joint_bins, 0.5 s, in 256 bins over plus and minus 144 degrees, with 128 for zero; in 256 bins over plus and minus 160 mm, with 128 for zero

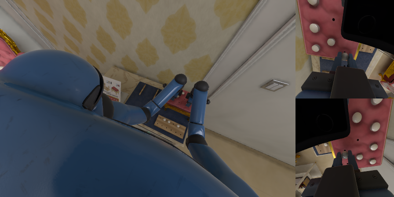R joints -22 26 85 -1 -111 -77, 555 -46 236, 0 0 -100, 99 14 0, 22. L joints -15 20 94 0 -113 -67, 538 80 236, 0 1 -100, -99 -14 0, 22. Torso joints 830. Base. Camera 97 14 941, 39 29 -87, 57 -82 -2

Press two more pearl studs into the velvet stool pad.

128 128 127 128 129 128 0 128 128 128 128 129 128 0 128 128 128 128
